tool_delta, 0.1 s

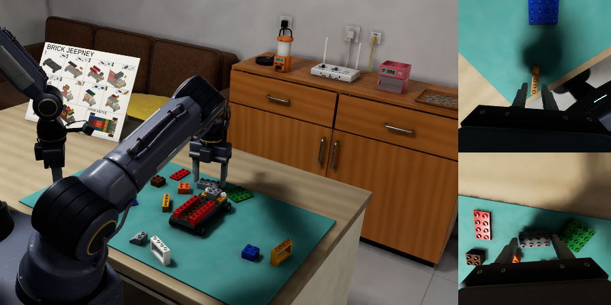R -26 686 1240, 0 100 0, 95 0 -32, 71. L -413 640 1109, 0 100 0, 28 0 -96, 28. Base. Camera 719, 2 43 90, 100 -5 0

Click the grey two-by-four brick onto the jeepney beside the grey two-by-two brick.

R499500504499500500460 L500500500 B500500500
